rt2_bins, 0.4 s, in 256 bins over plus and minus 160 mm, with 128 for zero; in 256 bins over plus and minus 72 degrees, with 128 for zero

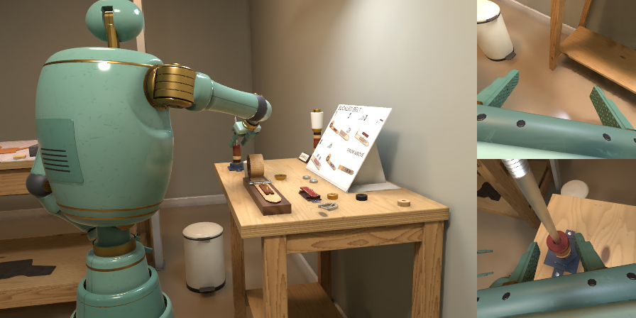R 666 -5 975, 24 68 -70, 94 -33 0, 54. L 295 226 599, 81 -22 -54, -33 -94 -11, 110. Base. Camera -703 -976 1201, 80 57 -17, 57 -82 -4

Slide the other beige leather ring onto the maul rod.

0 108 66 152 127 129 115 130 128 128 128 128 128 128 0 128 128 128
